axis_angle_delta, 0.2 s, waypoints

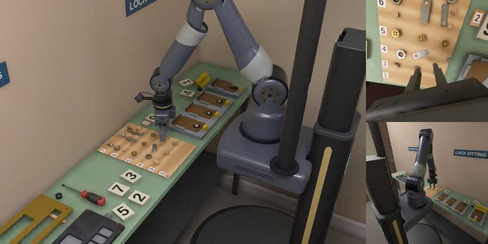R 387 115 55, -1 -1 -100, 45 -89 0, 32. Base. Camera -260 1253 1008, 37 -74 -57, -89 -46 2

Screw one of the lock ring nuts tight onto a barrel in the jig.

position: 0.9 4.7 -0.3; rotation: 0.11 -0.01 0.99 4.0
base: 0.0 0.0 0.0
